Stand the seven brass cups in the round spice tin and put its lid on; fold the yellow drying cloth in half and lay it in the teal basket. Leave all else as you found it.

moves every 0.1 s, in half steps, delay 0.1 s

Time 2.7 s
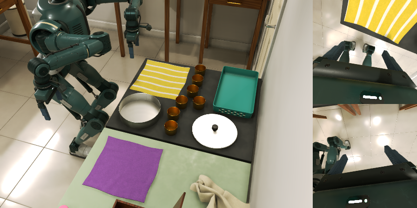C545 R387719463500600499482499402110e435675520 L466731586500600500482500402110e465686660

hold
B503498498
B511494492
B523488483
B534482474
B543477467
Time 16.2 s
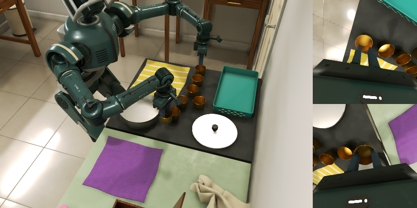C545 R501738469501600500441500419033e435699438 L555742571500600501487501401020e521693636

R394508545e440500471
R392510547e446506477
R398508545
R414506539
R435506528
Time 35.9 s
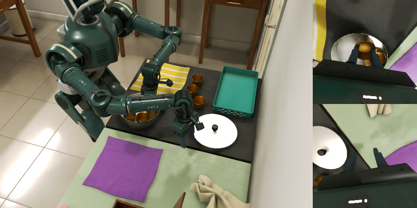C545 R525739430511599491435500424050e445693445 L490748492500600500487500401033e516694562

L503528492500500500490
L502518498500500500490
L500508500
L500502500
hold
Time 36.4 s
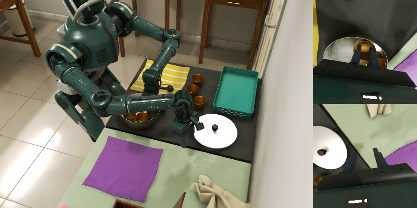C545 R525739430511599491435500424050e445693445 L491754490500600501487501401023e515698560

hold
hold
L500500500500500500503
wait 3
L500470500500500500496
L508442505500500500494
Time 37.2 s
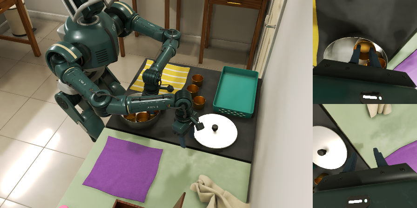C545 R525739430511599491435500424050e445693445 L491753490500600501487501401025e515698560

L537438517
L569456532e528472545
L591480544e533482557
L598498547
L598510549500500500500
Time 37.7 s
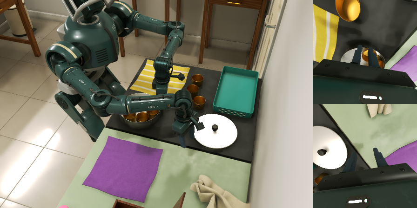C545 R525739430511599491435500424050e445693445 L505742497500600500487500401020e520691568

L600510547
L581508539
L560504527
L535502515
hold
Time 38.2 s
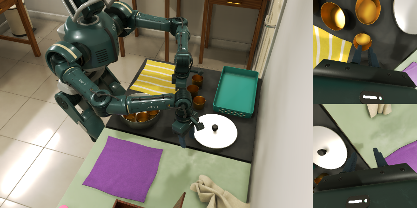C545 R525739430511599491435500424050e445693445 L526744507500600500487500401020e525693581

L502500500
hold
hold
L500500500
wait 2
L500522504
L497544508
L497556508e501520510
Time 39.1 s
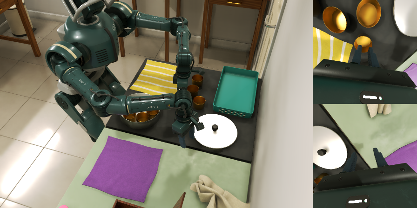C545 R525739430511599491435500424050e445693445 L526745508500600500487500401020e525694582

L500548504500500500527
hold
hold
hold
hold
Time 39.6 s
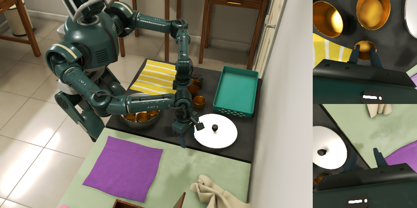C545 R525739430511599491435500424050e445693445 L526755509500600501487501401031e525697583

hold
L500498500
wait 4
L500472500
L498444500
L486420499
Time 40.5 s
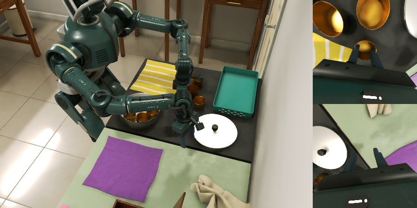C545 R525739430511599491435500424050e445693445 L526753509500600500487501401032e525696583

L466420497
L436442494
L412472494
L398494495e492492475
L396504495
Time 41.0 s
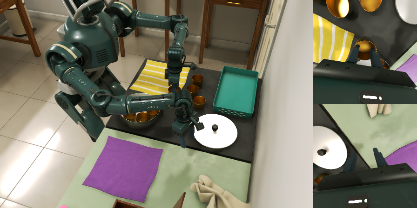C545 R525739430511599491435500424050e445693445 L514737508500600500487500401032e525690581

L396508495
L400510493
L418506495
L440504497
L468502499
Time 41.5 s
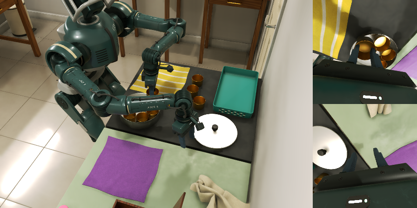C545 R525739430511599491435500424050e445693445 L489738506501600500487500401033e522690573

hold
L498500500
hold
hold
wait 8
L500516502
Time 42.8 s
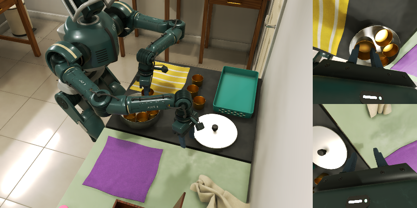C545 R525739430511599491435500424050e445693445 L485739506500600500487500401033e521690571

L500532504
L502542504
L508540501
L514540497
L518538498e503512508
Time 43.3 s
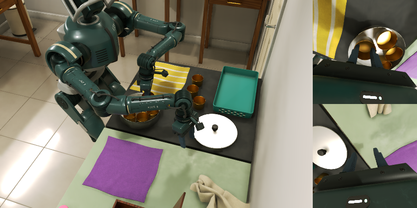C545 R525739430511599491435500424050e445693445 L485746506500600500487500401033e521695572

L512532499
L506524499500500500490
L500516500500500500490
L500508500
hold
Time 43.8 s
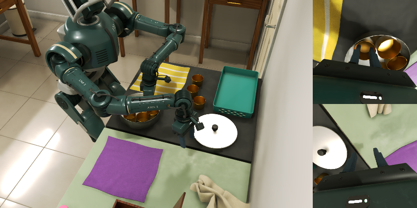C545 R525739430511599491435500424050e445693445 L488754506500600500487500401023e521698572

hold
hold
hold
L500500500500500500503
hold
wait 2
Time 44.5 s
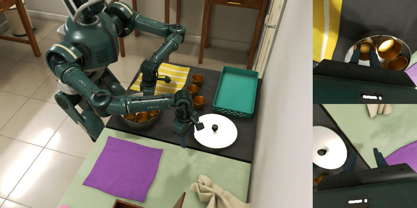C545 R525739430511599491435500424050e445693445 L488754506500600500487500401026e521698572

L500472500500500500496
L506446501500500500494
L534438499
L566452500
L592474500
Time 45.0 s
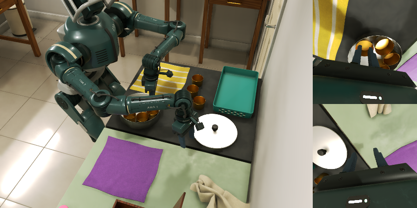C545 R525739430511599491435500424050e445693445 L492744506500600500487500401020e522694573

L602494501
L608504501
L606506501e507492517
L606506499
L608504499
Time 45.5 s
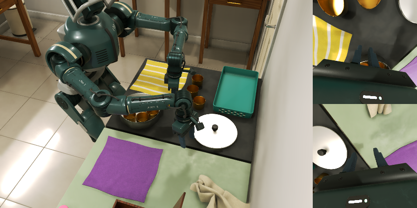C545 R525739430511599491435500424050e445693445 L519743506500600501487501401020e525692580

L606506499
L602506501
L582504501
L562502499
L534502499
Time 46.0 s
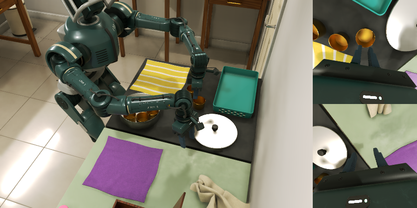C545 R525739430511599490435500424050e445693445 L544744507499600501487501401020e524692579

L512502499
hold
L500500498
hold
L500500500
hold
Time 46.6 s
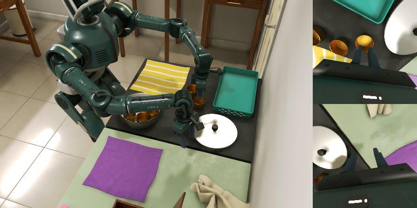C545 R525739430511599491435500424050e445693445 L547745507500600501487501401020e524692577

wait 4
L500500502
hold
hold
hold
L502522502
L504544502
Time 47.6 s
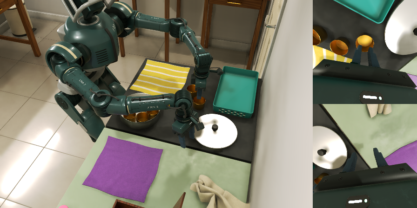C545 R525739430511599491435500424050e445693445 L547745507500600500487500401020e524692578

L504554502
L502544500500500500527e498516504
L500524500
L500504500
hold
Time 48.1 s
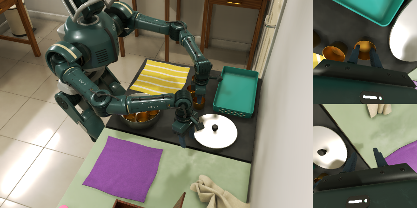C545 R525739430511599491435500424050e445693445 L547755507500600501487501401031e524697578

hold
hold
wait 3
L500470500
L496442500
L482418500
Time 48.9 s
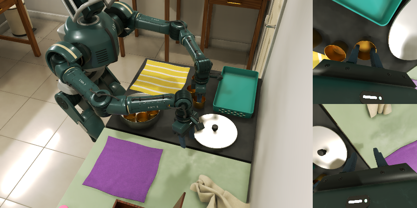C545 R525739430511599491435500424050e445693445 L547751507500600501487501401033e524696578

L464418503
L436440502e505468516
L409470502500500500500
L397494505
R500498500 L393500505
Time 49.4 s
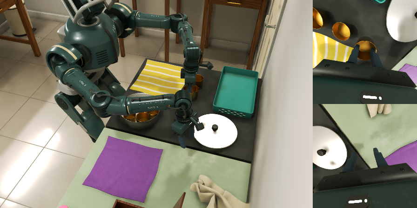C545 R525739430511599491435500424050e445694445 L532736508501600500487500401033e525688581

L391506505
L391506505
L393506505e495500484
L393506503e494498479
L393506503
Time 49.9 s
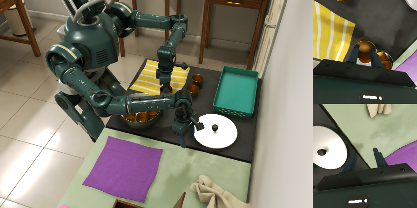C545 R525739430511599491435500424050e445693445 L504737509501600500487500401033e525689581

L393506505
L393504505
L397504505
L415504505
L440502503
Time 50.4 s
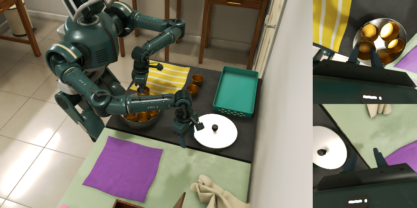C545 R525739430511599491435500424050e445693445 L477739509501600500487500401033e521690571

L468500501
L486500501
hold
hold
hold
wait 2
